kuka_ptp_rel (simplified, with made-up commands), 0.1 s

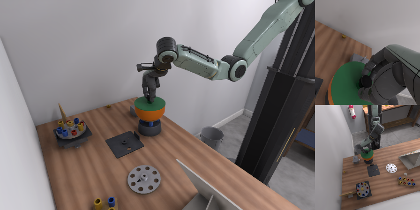R joints -4 36 76 -39 -110 79, 699 -81 1056, -1 0 -100, 0 -100 0, 29, tips 19 32 149, 31 81 150, 7 79 149, -13 52 67. Torso joints 783. Base. Camera 922 596 1401, -31 -82 -48, -94 34 3

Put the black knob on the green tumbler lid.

PTP_REL {A1 0.71, A2 -2.52, A3 4.34, A4 2.16, A5 3.87, A6 -8.18}
GRIP(40.0)
SET_thumb({thumb_x 0.0, thumb_y -2.3, thumb_z -0.2})
SET_index({index_x -0.1, index_y 2.4, index_z 0.0})
SET_middle({middle_x 0.5, middle_y 3.2, middle_z 0.1})
SET_ring({ring_x 0.0, ring_y -0.6, ring_z 3.0})
